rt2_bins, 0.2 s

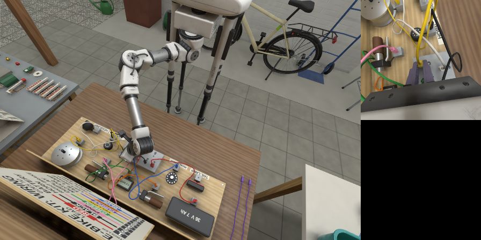R 827 -69 873, 0 -57 -82, -100 0 0, 12. Base. Camera 1041 255 1658, -54 -16 -83, -41 91 9

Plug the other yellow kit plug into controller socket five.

0 128 128 125 128 128 128 255 128 128 128
